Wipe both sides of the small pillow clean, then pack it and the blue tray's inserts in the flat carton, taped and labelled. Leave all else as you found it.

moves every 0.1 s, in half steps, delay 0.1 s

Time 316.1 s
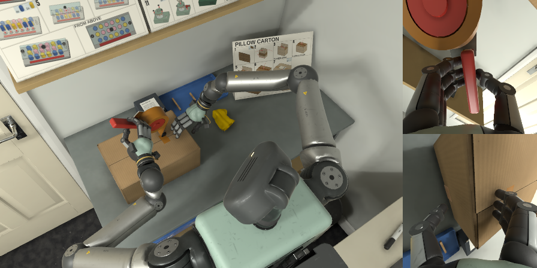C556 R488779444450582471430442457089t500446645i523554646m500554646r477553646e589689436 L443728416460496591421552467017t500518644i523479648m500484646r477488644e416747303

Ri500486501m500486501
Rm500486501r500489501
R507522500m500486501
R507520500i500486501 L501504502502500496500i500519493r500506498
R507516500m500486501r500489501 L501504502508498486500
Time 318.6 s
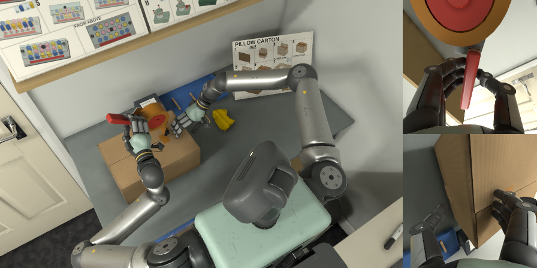C556 R488779444452583471429444457087t500446645i523552647m500552647r477552647e589687435 L442723416456499590443577473017t500518644i523486646m500484645r477483646e421754308

L504518500488498496500e523526512
L505520501493498500500e520524502
Rm500492501 L504522500494498506500e519522496
Rr500495500 L504516500490500515500e516520495
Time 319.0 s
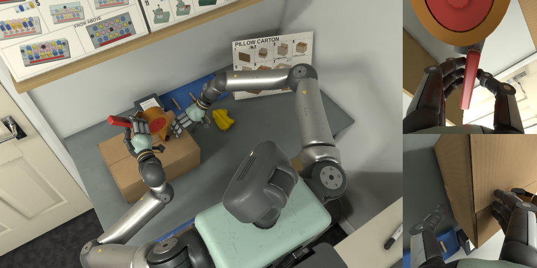C556 R488779444452583471429444457087t500446645i523552647m500552646r477552647e589687435 L442727416455506589443575466017t500518644i523486646m500484645r477483646e424758309

L504508500486500523500e521524499
L504504500483500526500e527528502
Rm500492500 L503502501481500527500t500479491i500513496m500511496r500511496e528528504
L503504501483500526500e526526505
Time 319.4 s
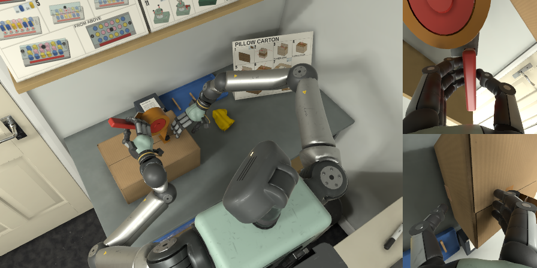C556 R488779444452583471429444457087t500446645i523552647m500552647r477552647e589687435 L442729416454507588431560460017t500518644i523481647m500484645r477487645e429763309

Ri500490500 L503502501488500519500i500518494r500507497e521520504
L501502502493500511500
L501504502495500508500i500521493r500504498
hold
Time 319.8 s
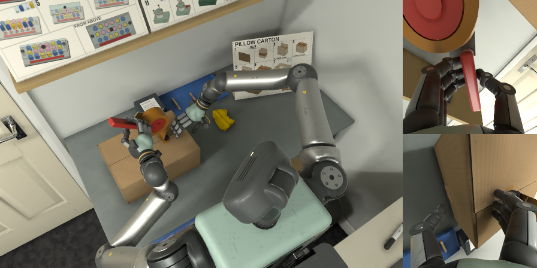C556 R488779444452583471429444457087t500446645i523552646m500552646r477552646e588687435 L442728416453508588426551456017t500519644i523479648m500484646r477489644e434767309

Rm500493501
hold
L499504498
L491506493
L477506486495502503500
L466504478
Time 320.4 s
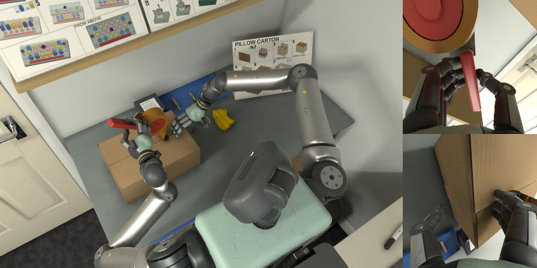C556 R488779444452583471429444457088t500446645i523552646m500552647r477552646e588687435 L442729415453508588426551456017t500519644i523478648m500484646r477489644e432766308

Ri500490501 L459504473495502503500t500478490i500522491r500503499
L460506472494504501500
L457506470
L455508468496502500500
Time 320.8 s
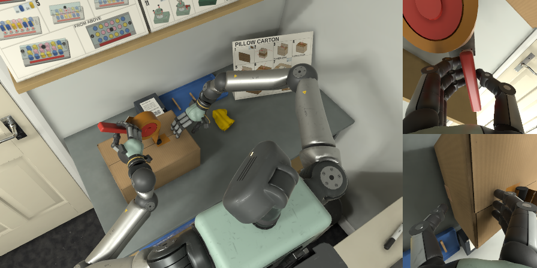C556 R488779444452583471429444457088t500446645i523552646m500552647r477552646e589687435 L432729409455510589426552457017t500519644i523478647m500484646r477489644e416748285

L453510468
L449510465497502502500
Rm500492500 L447510466497502502500
L443510464r500502500
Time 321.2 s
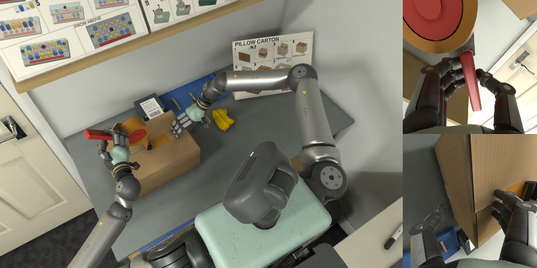C556 R488779444452583471429444457088t500446645i523552646m500552647r477552646e589687435 L421730402457510589427554458017t500519644i523478647m500484646r477489644e410728267

L442510462497500502500
Ri500490501 L443512464497500499500
Rr500495501 L445514466499500498500
L442516465499500498500
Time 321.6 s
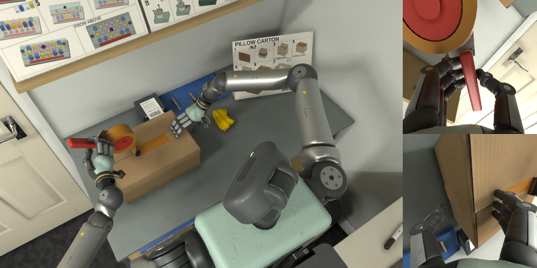C556 R488779444452583471429444457087t500446645i523552647m500552646r477552646e588687435 L411731396457510590428556459017t500519644i523478647m500484646r477489644e410713259

L443516464499500498500
Rm500493501 L443516464501498497500
L443516464501498497500i500524491r500501500
L443516464501500497500
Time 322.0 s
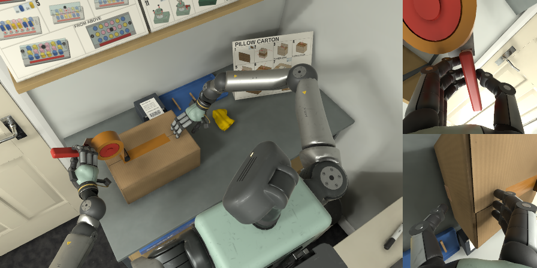C556 R488779444452583471429444457087t500446645i523552647m500552646r477552647e588687435 L398734388458510590431562461017t500519644i523478647m500484646r477489645e413698253

L443518464501500497500
L443518464501500495500
L445524466509498483500
L450534467519498465500
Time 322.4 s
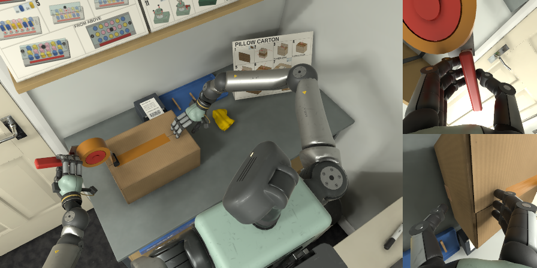C556 R488779444452583471429444457088t500446645i523552647m500552647r477552647e589687435 L384738380459509591437569465017t500519644i523478647m500484646r477489645e415689251

Ri500489501 L454540469528498453500
L457540470532500448500
L460542472532500448500i500519492r500504498
L464542475527498456500i500516493r500507497
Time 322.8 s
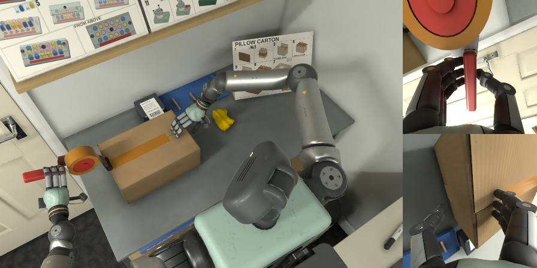C556 R488779444452583471429444457088t500446645i523552647m500552647r477552647e589687435 L375746374460504592464591480017t500519644i523483646m500484645r477486646e414694251

Rr500494500 L466542478522498466500i500512495r500510496
L467540480517500474500i500508497r500515495
Rm500494500 L472542480516500476500
Ri500490500 L479540485514498480500
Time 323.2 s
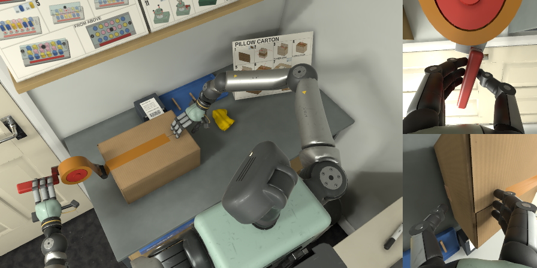C556 R488779444452583471430444457087t500446645i523552647m500552647r477552647e589687435 L367756369461500592490599496017t500519644i523488644m500484645r477481647e413702252

L490538492510498485500
L503530501507500489500
Rr500495501 L510524506505500492500
L510514506
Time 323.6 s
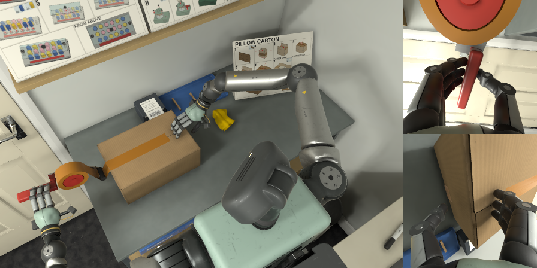C556 R488779444452583471429444457087t500446645i523552646m500552646r477552646e589687435 L364765367460497592501600503017t500519644i523488644m500484645r477481647e412711254

L509506504502500496500i500507498r500516494
hold
hold
Ri500490501
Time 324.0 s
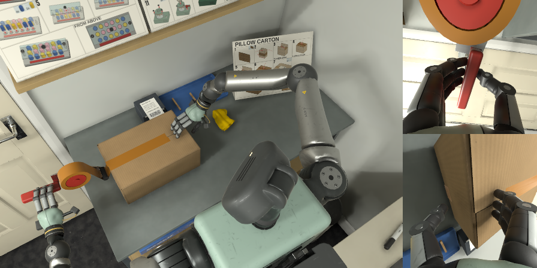C556 R488779444452583471429444457088t500446645i523552646m500552646r477552647e589687435 L365767367460497592503600505017t500519644i523488645m500484645r477481647e412714255

Rr500495500
L504494500503498493500
L510490497510494485500
L510488494511494484500
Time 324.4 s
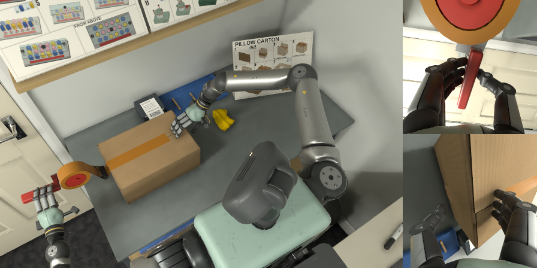C556 R488779444452583471429444457088t500446645i523552646m500552646r477552646e589687435 L365767367459497591505600506017t500519644i523488645m500484645r477481647e412713255

Rm500495501
hold
hold
Rm500494501
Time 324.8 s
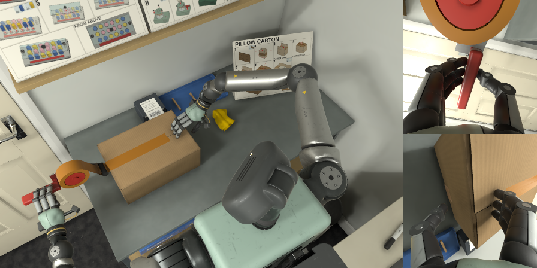C556 R488779444452583471429444457088t500446645i523552646m500552647r477552646e589687435 L366766367457496590510599509017t500519644i523488645m500484645r477481647e412713254

L505496501i500506498r500517494
L507496503
Ri500489501r500495501 L510496506
L513496506
L513496506
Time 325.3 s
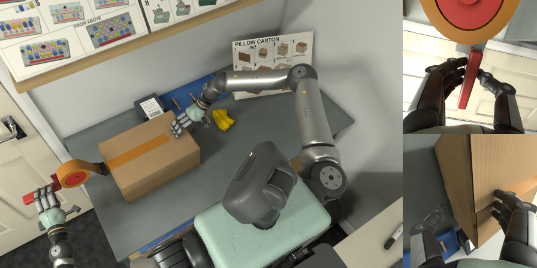C556 R488779444452583471429444457088t500446645i523552647m500552647r477552647e589687435 L367766367457496590510599509017t500519644i523488645m500484645r477481647e412713255

L510496506
R503500501500500500500 L503496501
hold
hold
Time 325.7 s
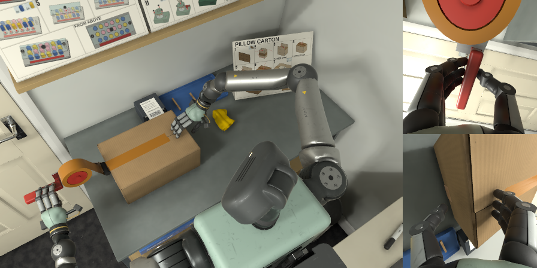C556 R488778444451582471430443457086t500446645i523550647m500551647r477551647e589687435 L368766368457496590510599509017t500519644i523488645m500484646r477481647e412713255

Ri500493500m500497500r500498500
Ri500494500m500498500
Ri500495500r500499500
Rm500499500
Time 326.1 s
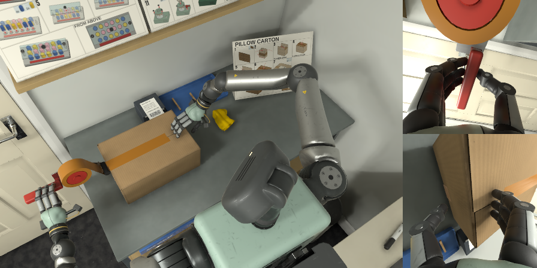C556 R488778444451582471430443457085t500446645i523548647m500549647r477549647e589687435 L368766368457496590510599509017t500519644i523488645m500484646r477481647e412713255

Ri500496500r500500499 L505496501502500499500i500505498r500518493
Ri500497500m500500499r500501500 L505496501501500502500
Ri500497500 L508496502499500503500
Ri500497500m500500499r500501500 L508496502498500504500
Ri500498500m500501500 L505498501498502504500
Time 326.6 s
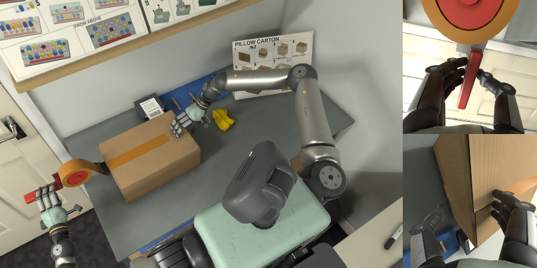C556 R488778444451582471430443457086t500446645i523550647m500550646r477551647e589687435 L368766368457496590508599508017t500519644i523488645m500484646r477481647e412713255

L505500501498502504500
Ri500498500r500501500 L508502502497500507500
L508504502497500507500
Ri500498500 L505506501497500507500
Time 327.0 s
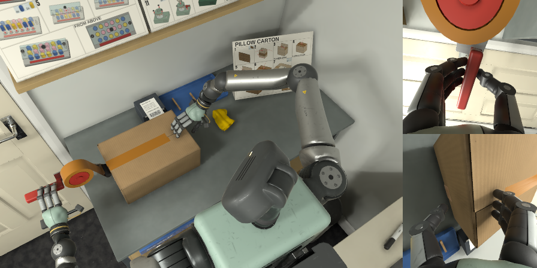C556 R488778444451582471430443457087t500446645i523551647m500552646r477552647e589687435 L369767368458497590501600504017t500519644i523488645m500484646r477481647e412714255

L505506501497500507500
L505508501496500505500
L504508500496500505500
Ri500498501 L504508500499500505500
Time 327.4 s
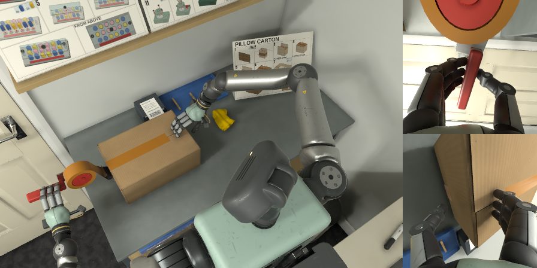C556 R488779444451582471430443457087t500446645i523551646m500552646r477552647e589687435 L369769369458498591496600501017t500519644i523488645m500484646r477481647e412715255

Rm500500501 L507508500499500503500
L507504500i500504499r500518492
hold
Ri500498500 L504496500502500499500
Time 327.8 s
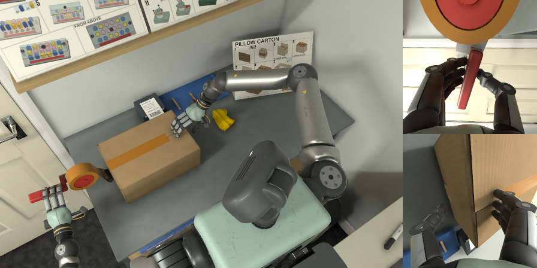C556 R488778444451582471430443457088t500446645i523551647m500552647r477552647e589687435 L370772369458498591493600499017t500519644i523488645m500484646r477481647e412717255

hold
Ri500499500
L502494499502500496500
Rm500500499r500500499 L498488497505500492500
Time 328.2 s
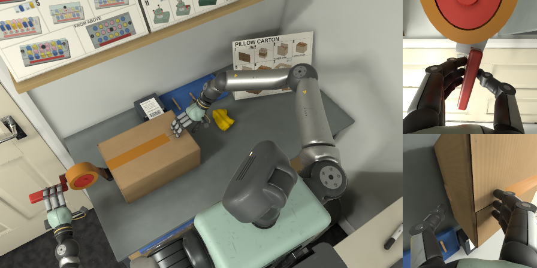C556 R488778444451582471430443457088t500446645i523551647m500552647r477552647e589687435 L370772369458498591492600499017t500519644i523487646m500484646r477481646e412717255

L494478494508502490500
L493472492511504487500
Rr500500501 L493474492511504487500
Rr500500501 L497480495507502489500
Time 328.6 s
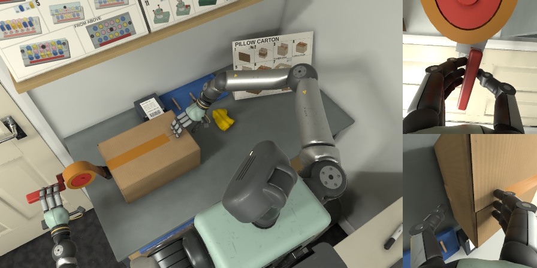C556 R488779444451582471430443457088t500446645i523552647m500552646r477552646e589687435 L369768368459496591498600503017t500519644i523487646m500484646r477481646e412715255

L499488498505502492500
Ri500499500 L502492499
Rr500499500
hold
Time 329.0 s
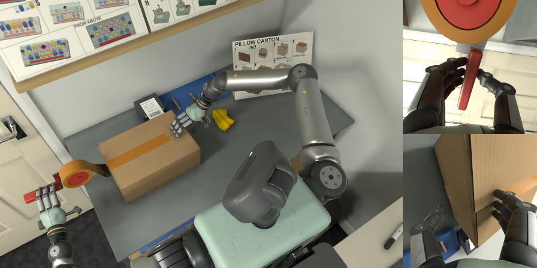C556 R488779444451582471430443457088t500446645i523552647m500552646r477553647e589687435 L368766368460496592503600506017t500519644i523487646m500484646r477481646e412713254

Rm500499501
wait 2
Rr500499500 L508496502
L512496504
L513496506
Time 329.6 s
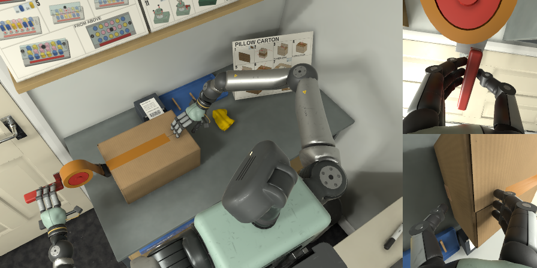C556 R488779444451582471430443457088t500446645i523552646m500552647r477552647e589687435 L368766368460496592503600506017t500519644i523487646m500484646r477481646e412713254

L513496506
R504498500500500500500 L502496499
Ri500500501 Li500503499r500520492
R502500499
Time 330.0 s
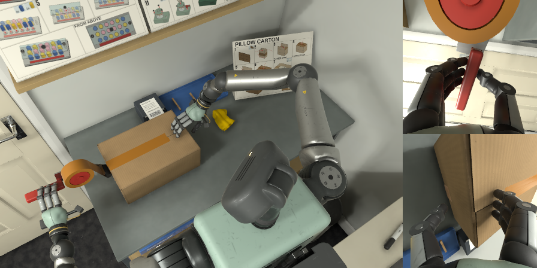C556 R488778444451582471430443457088t500446645i523552646m500552647r477552647e589687435 L369766368460496592503600506017t500519644i523487646m500484646r477481646e412713254

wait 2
Rm500499500
L504494500
Ri500500499m500500499 L508494502
L510496501502500499500
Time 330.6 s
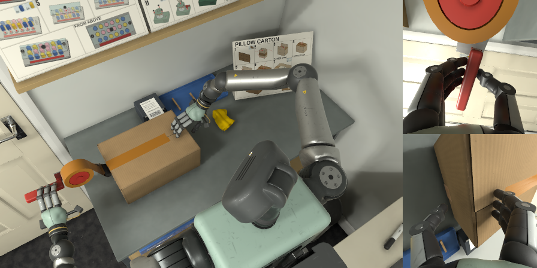C556 R488778444451582471430443457088t500446645i523552647m500552647r477552647e589687435 L369766368460496592503600506017t500519644i523487646m500484646r477481646e412713254

L508496502498500504500
L505496501495500508500
L505498501494500510500
L507504500494500510500
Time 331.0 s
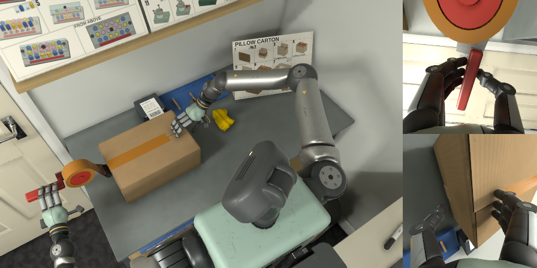C556 R488779444451582471430443457088t500446645i523552646m500552646r477552647e589687435 L369766369460496592499600503017t500519644i523487646m500484646r477481646e412713254

L504506500497500507500
Rm500500501 L504506500
Ri500499501 L507506500
L508506502
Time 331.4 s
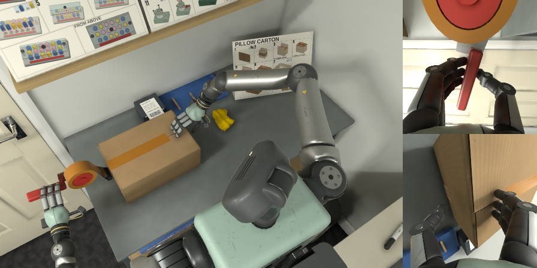C556 R488779444451582471430443457088t500446645i523552646m500552646r477552646e589687435 L370768369461497592492600500017t500519644i523487646m500484646r477481646e412714255

Rr500500501 L508504502
Rm500499500r500500501 L508504502
L508506502
Rr500500499 L508506502
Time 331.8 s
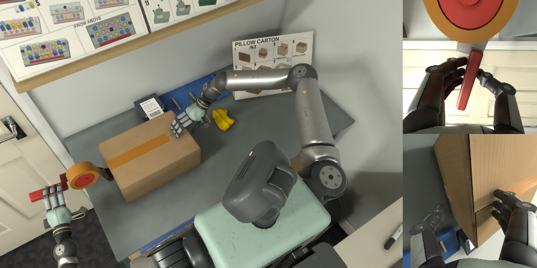C556 R488778444451582471430443457088t500446645i523552647m500553647r477552647e589687435 L371770369460497592492600500017t500519644i523487646m500484646r477481646e412716255

Rr500500499 L505504501
Ri500499500 L505504501
hold
hold
